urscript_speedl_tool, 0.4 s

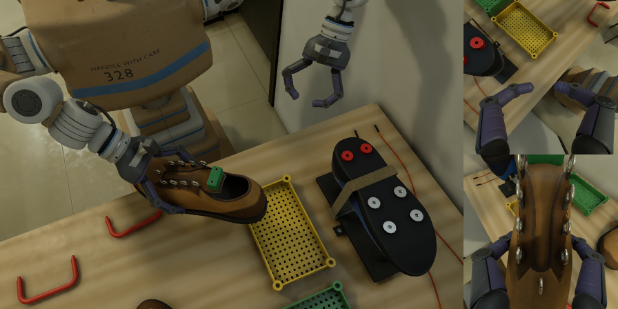R -124 616 263, 70 68 -22, -30 0 -96, 78, tips 0 -47 146, 0 48 147. L 131 602 448, -29 84 -46, -91 -9 41, 31, tips 0 29 130, 0 -19 131. Base. Camera 794, -5 88 48, 100 5 0

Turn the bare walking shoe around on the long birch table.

speedl(in_tool([-0.054, 0.019, 0.064, -0.51, 0.01, 0.49]), a=5) # right
rq_move(128) # right
set_thumb([0.000, 0.000, 0.000]) # right
set_index([0.000, 0.000, 0.000]) # right
speedl(in_tool([-0.111, -0.102, 0.013, 0.38, -0.31, -0.46]), a=5) # left
rq_move(218) # left
set_thumb([0.000, -0.024, 0.001]) # left
set_index([0.000, 0.000, 0.000]) # left
set_base([0.000, 0.000, 0.000])
